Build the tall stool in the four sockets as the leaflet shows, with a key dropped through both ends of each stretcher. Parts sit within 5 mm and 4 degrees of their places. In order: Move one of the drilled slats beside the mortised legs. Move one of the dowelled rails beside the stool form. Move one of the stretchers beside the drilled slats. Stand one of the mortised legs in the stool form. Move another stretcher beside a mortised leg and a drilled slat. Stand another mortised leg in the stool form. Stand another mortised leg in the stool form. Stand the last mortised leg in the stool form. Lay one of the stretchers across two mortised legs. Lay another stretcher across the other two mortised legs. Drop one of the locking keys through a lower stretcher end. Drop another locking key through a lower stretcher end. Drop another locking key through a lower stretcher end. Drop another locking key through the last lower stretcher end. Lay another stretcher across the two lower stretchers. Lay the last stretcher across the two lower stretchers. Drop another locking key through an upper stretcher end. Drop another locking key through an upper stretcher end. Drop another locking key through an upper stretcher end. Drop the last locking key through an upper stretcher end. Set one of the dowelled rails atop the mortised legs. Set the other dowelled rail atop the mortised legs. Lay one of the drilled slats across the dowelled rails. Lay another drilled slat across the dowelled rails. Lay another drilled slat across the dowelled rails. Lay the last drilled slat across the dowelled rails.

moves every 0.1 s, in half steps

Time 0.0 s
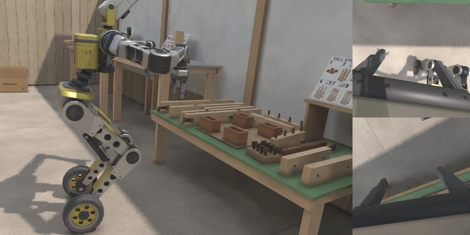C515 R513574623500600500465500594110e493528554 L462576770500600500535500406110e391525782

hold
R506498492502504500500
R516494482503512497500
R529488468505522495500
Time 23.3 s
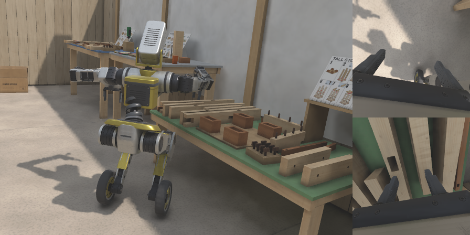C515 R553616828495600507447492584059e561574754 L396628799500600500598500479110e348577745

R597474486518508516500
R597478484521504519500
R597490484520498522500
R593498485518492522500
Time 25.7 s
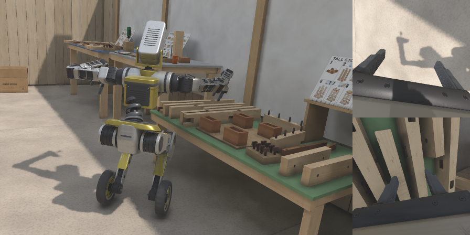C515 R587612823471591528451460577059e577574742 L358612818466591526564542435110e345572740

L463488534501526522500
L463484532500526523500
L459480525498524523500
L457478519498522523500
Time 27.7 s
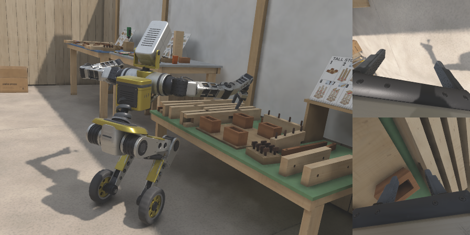C515 R617612765481591536477460589059e582574695 L386605844464580548503552415110e360572760

B473502422
L500500500 B473502420
B473502420
B474502422
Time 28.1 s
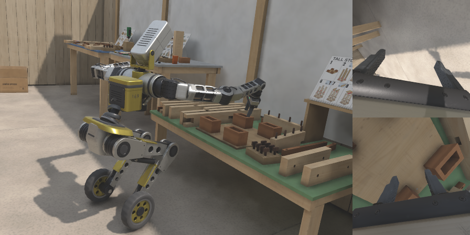C515 R627612716490591539498460592059e577574657 L421605847478580556482553417110e375572771

B475502425
B476501429
B478501435
B480501443
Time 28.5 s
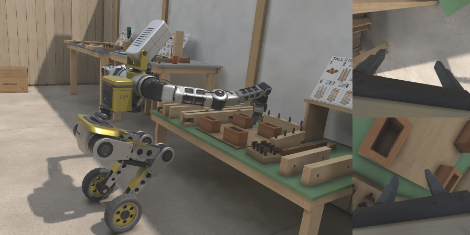C515 R626612677497591541515460590059e564574624 L449605844488580559467553422110e392572779

R499498502 B483501452
L498500500 B487501461
R500500502 B490500470
L498502500 B494500481
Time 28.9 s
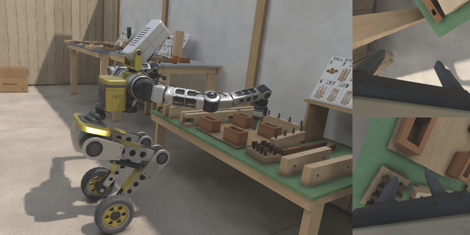C515 R621612650502591541527460588059e553574607 L467605839496580560457553427110e401572782

R500500502 B497500492
R501500504 L498502500500498500500 B501500494
L498500500 B505500488
B509500477
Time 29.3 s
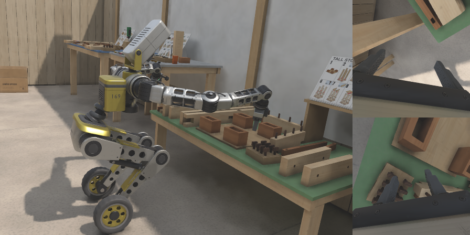C515 R622611646504591540530460587059e552574604 L473605839497580560455553428110e405572783

R500502498 L502500500 B512500466
B515499457
B518499449
R500500498 L502500500 B521499441
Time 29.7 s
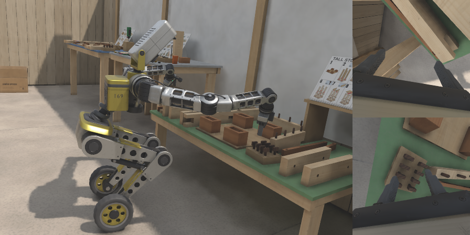C515 R625612624509591540541460582059e550574593 L504605835506580560446553435110e427572789

L502500500500502500500 B523499434
B525498429
L502500500 B527498425
R500500498 B528498422
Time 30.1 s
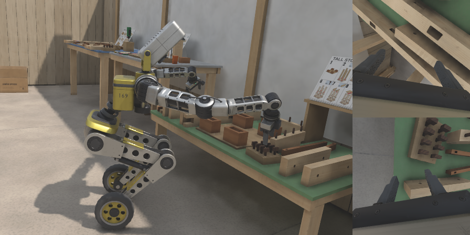C515 R624612589517591537558460571059e544574575 L552606821519580557433553449110e465572793

B529498420
B529498419
B528498420
B527498422
